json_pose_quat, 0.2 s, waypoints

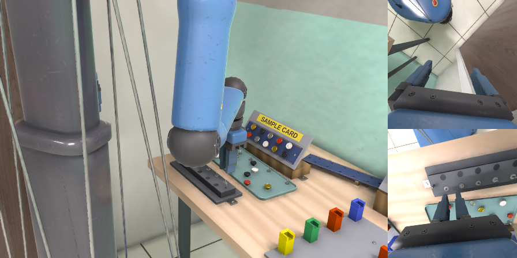R 299 -195 69, 0 0 -100, 57 82 0, 18. L 371 341 137, 0 0 -100, 5 100 0, 94. Base. Camera -652 -490 617, 84 36 -40, 40 -92 2
{"right": {"position": [0.299, -0.195, 0.069], "rotation": [0.001, 0.300, 0.954, 0.001], "gripper": 0.018}, "left": {"position": [0.371, 0.341, 0.137], "rotation": [0.002, 0.024, 1.000, -0.002], "gripper": 0.094}, "base": [0.000, 0.000, 0.000]}

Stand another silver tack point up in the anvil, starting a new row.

{"right": {"position": [0.347, -0.189, 0.078], "rotation": [0.000, 0.300, 0.954, 0.000], "gripper": 0.019}, "left": {"position": [0.371, 0.341, 0.136]}}
